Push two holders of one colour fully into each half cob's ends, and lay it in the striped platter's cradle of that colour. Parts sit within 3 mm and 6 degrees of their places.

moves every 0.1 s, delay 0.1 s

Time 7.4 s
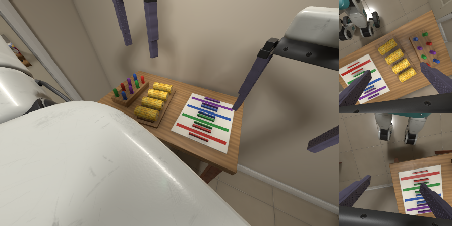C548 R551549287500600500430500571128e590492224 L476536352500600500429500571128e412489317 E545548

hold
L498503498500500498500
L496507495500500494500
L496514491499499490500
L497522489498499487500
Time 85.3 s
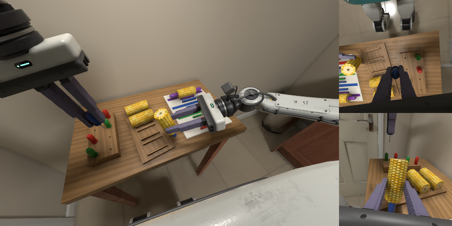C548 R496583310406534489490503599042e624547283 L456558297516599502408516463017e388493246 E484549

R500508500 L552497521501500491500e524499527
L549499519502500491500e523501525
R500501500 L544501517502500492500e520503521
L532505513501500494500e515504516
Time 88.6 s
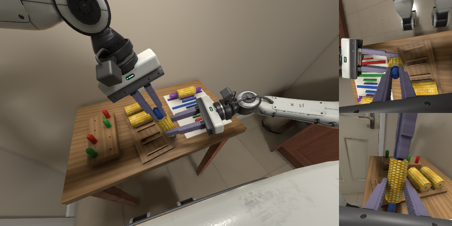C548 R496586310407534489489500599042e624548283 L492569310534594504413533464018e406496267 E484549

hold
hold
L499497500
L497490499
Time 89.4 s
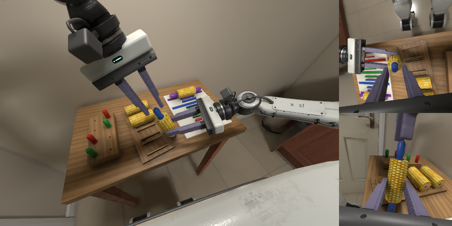C548 R496586310407534489489500599042e624548283 L485558308532595504412531464034e402493262 E484549

R501498503500500499500 L458509482499500509500e481495480
R504495507501499497500 L456519480499501509500e479500481
R507493511502498494500 L456523479498501509500e479504482
R509494515503498490500 L456524479498500509500e480505481
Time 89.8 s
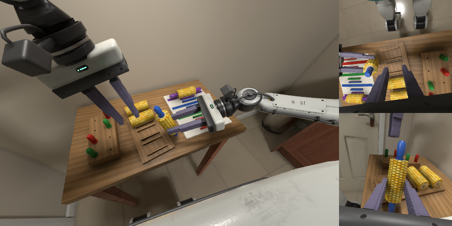C548 R497585312408537489488499599042e624547283 L469564301521598503409521464034e396492256 E484549

R511495518503498487500 L457523480499500509500
R513496520504497484500 L457522480499500509500
R515498523504497483500 L459522480499500509500
R515499524504497483500 L463520482499500508500e486506483
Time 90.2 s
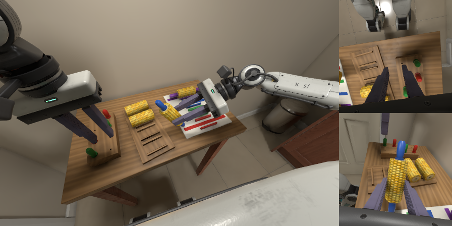C548 R503583320419557488483497599042e622543287 L450574292508600501407508464034e386496247 E484549

R515499523505497483500 L470516486499500506500e490504486
R516500523505497483500 L478511490499500504500
R516501523504497483500e482488520 L487506494499500503500
R516501524504497483500e482486519
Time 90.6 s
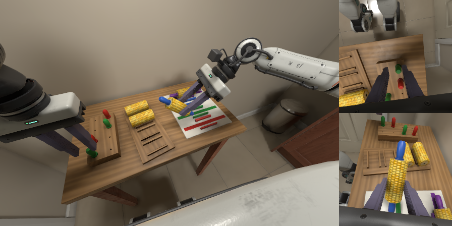C548 R511583332439579489477496597042e613539298 L438580286500600500407500464034e380499240 E484549

R516501524505496483500
R516502524505496483500 L500500500
R516502524505497484500
R517502524505497484500
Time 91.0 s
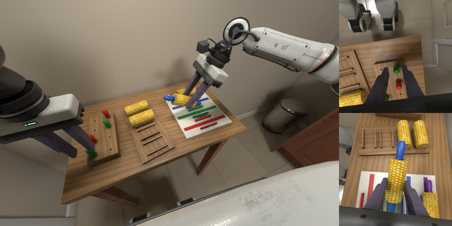C548 R517584341459591491471496596042e606535304 L438580286500600500407500464034e381499240 E484549

R517502524504497483500
R517502524504497483500
R516502523505497484500
R515503522505497485500
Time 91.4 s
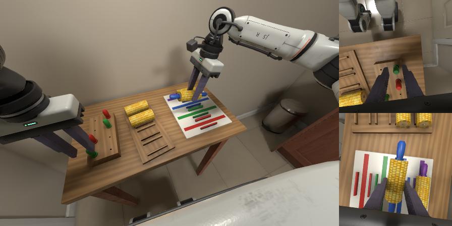C548 R525585352484599496466498594042e597530310 L438581286500600500407500464034e381499240 E484549

R513503519503498488500
R511504517502499492500
R508502512
R503501505
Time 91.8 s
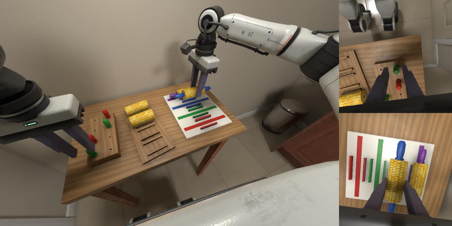C548 R530587360499600500463500593042e589528314 L438581286500600500407500464034e381499240 E484549

R501500501501500500500
hold
hold
R499505500
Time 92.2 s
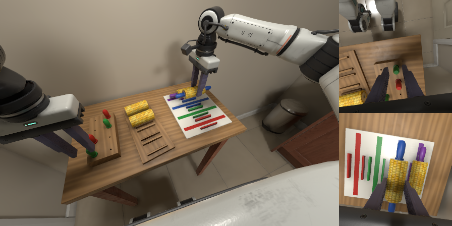C548 R530587361500600500463499593042e589528314 L438581286500600500407500464034e380499240 E484549

R499512500
R500518500
R500521500
R499519500
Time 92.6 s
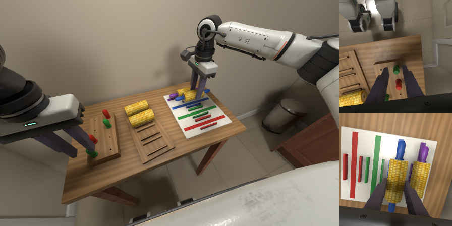C548 R530593361500600500463500593042e589530314 L438581286500600500407500464034e380499240 E484549

R499515499
R500510499
R500508500500500500512
R500505500
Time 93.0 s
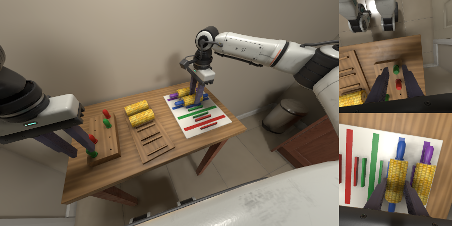C548 R530599361500600500463499593042e590533314 L438581286500600500407500464034e380499240 E484549

hold
hold
R500499500
R500492500
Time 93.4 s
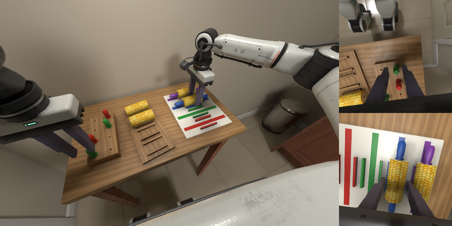C548 R530600361500600500463499593054e590533314 L438581286500600500407500464034e380499240 E484549

R500484500
R499473500
R496465498499499500503
R483468491499498500500
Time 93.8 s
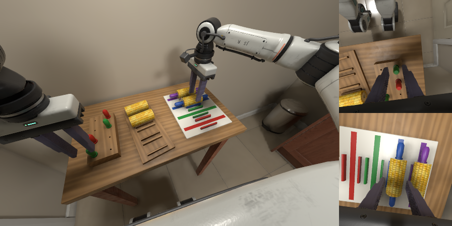C548 R530591360499600500463499593054e589531314 L438581286500600500407500464034e380499240 E484549

R469478484500498499500e482485505
R459490479500497499500 L500500500
R456498477500497500503
R455502477500498500500
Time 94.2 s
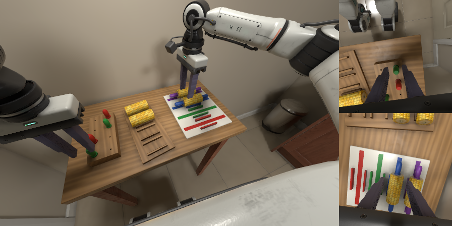C548 R516583353500600500459500591057e582525316 L438580286500600500407500464034e381499240 E484549

R454503477500498500500
R454503476500497500500
R455502476500497501500
R454502477500497501500
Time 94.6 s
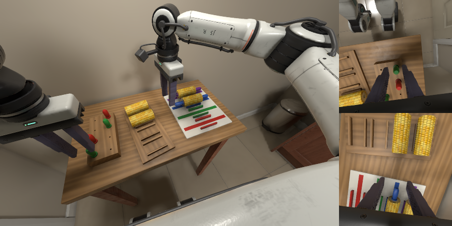C548 R496584343501600500456500590057e568525319 L438580286500600500407500464034e381498240 E484549

R455502477
R458502478500498500500
R463502481500497501500
R473502486
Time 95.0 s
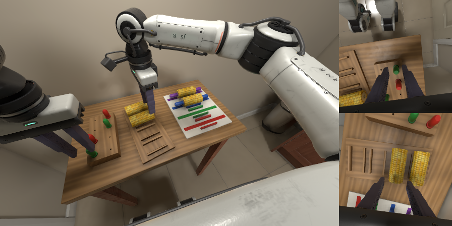C548 R477585333501600500453500588057e552524320 L438580286500600500407500464034e381498240 E484549

R482501491
R491500496
R497500499
R500500500
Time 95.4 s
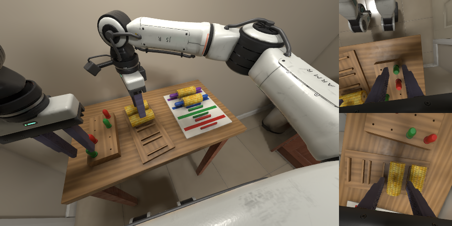C548 R470585330500600500452499588057e544525318 L438580286500600500407500464034e381498240 E484549

hold
R500501500
R500507500 L499503504
R501515500500500500497 L497508508
R501522501 L496516509
R500525501 L497522507
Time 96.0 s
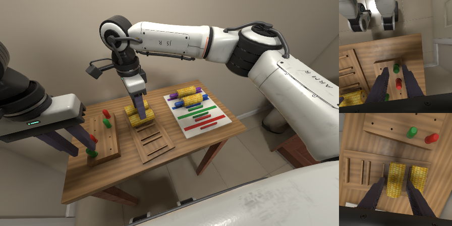C548 R470588330500600500452499588057e544526319 L437582288500600500407500464034e381499241 E484549

R500522500 L499523503
R500516500500500500497 L500520501
R500508500 L500516500
R500502500500500500497 L500512500
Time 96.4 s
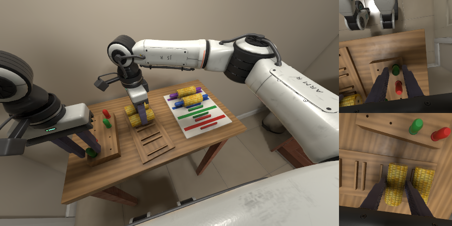C548 R470598330500600500452500588051e545531319 L437591290500600500407500464034e380503244 E484549

L500507499
hold
hold
R500500500500500500497 L500499500500500500466
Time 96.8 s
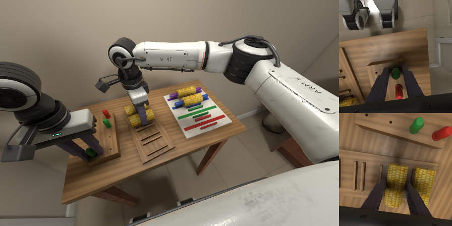C548 R470598330500600500452500588048e545531319 L436595290500600500407500464034e380505245 E484549

hold
R500500500500500500497
hold
R500500500500500500497
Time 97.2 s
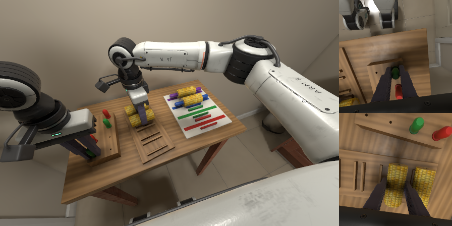C548 R470598330500600500452500588044e545531319 L436595289500600500407500464018e380504245 E484549

hold
R500499500500500500497
R500492500
R499484500500500501497
R498477499498501506500 L500500500
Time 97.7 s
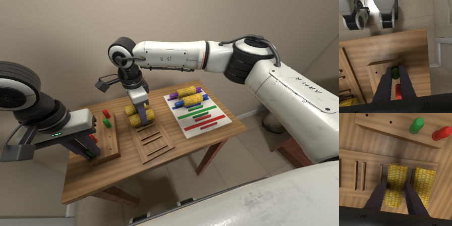C548 R470597330500600500452500588042e545531319 L436595289500600500407500464017e380504245 E484549

R499473498496503511500
R502473497495504514500
R506476494495505516497 L500499500
R512484491495505516500 L500492500e501494497
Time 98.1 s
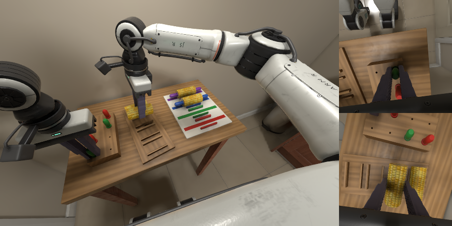C548 R470586329486599496455497589042e553529320 L436595290500600500407500464017e380505245 E484549

R518492489494505516500 L500482500e501491494
R520498488494504517500 L500473500500500500500e500490491
R520501488494504517500 L501465500500500499500e500489488
R520502488494505516500e553518482 L503456501500500496500e499489485
